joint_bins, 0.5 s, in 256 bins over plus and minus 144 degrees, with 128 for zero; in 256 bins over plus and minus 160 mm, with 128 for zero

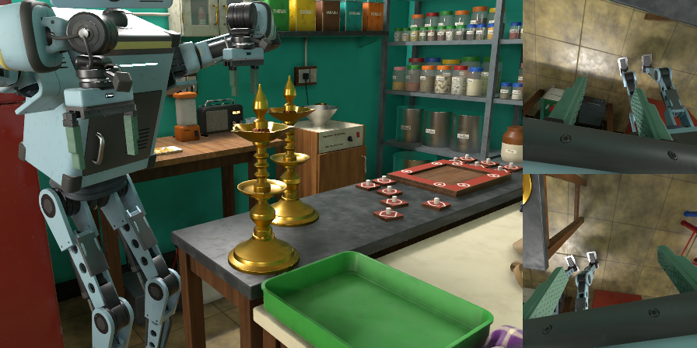R joints -45 115 71 99 101 -92 33, 477 -398 265, 0 0 -100, 0 -100 0, 110. L joints 129 49 -87 123 -69 98 -126, 375 199 320, -1 0 -100, -37 -93 0, 56. Torso joints 458. Base. Camera 1151 -949 449, -51 82 -26, 85 53 -2

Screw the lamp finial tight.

done
